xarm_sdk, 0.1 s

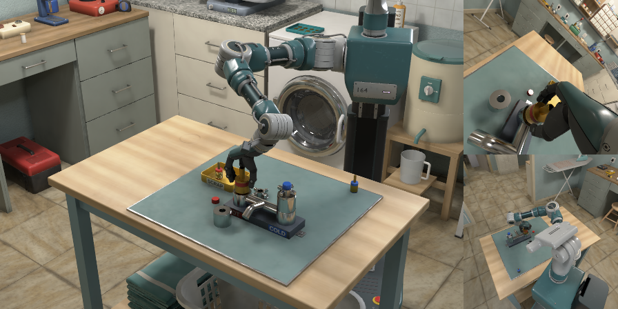R 532 -316 109, -1 1 -100, -43 -90 0, 49, tips 14 15 124, 24 78 125, 6 79 125, -10 40 61, -22 40 55. Base. Camera 2014 59 1001, -85 -23 -47, -26 97 -1
arm.set_servo_cartesian([531.9, -316.4, 109.0, -179.9, 0.7, -25.3])
arm.set_gripper_position(430)
arm.move_thumb(14.2, 14.6, 124.3)
arm.move_index(24.3, 77.7, 125.1)
arm.move_middle(6.2, 78.8, 125.1)
arm.move_ring(-9.6, 39.9, 61.3)
arm.move_little(-22.0, 40.2, 55.2)
base.move(0.0, 0.0, 0.0)

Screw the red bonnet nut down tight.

arm.set_servo_cartesian([532.4, -316.5, 109.3, -179.5, 0.5, -3.3])
arm.move_thumb(14.3, 14.8, 124.4)
arm.move_index(24.5, 77.9, 125.2)
arm.move_middle(6.2, 79.3, 125.1)
arm.move_ring(-9.7, 39.9, 63.3)
arm.move_little(-21.0, 39.2, 59.2)
base.move(-0.1, 0.1, 0.0)
